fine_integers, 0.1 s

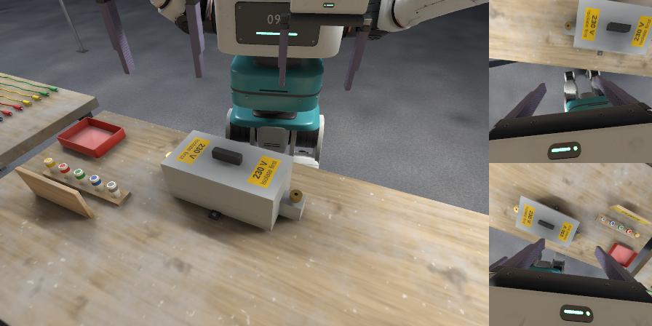R 399 -191 311, -1 0 -100, 0 -100 0, 128. L 291 96 248, 0 0 -100, 0 -100 0, 128. Base. Camera 856 41 521, -72 -13 -68, -16 99 -2
39894,-19062,31134,31416,-26,-83,12800,29119,9610,24752,31409,25,-70,12800,0,0,0

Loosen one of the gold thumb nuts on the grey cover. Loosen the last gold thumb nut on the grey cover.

39706,-19093,31238,31421,-25,-7,12800,28939,9580,24829,31413,22,2,12800,-254,5,-474
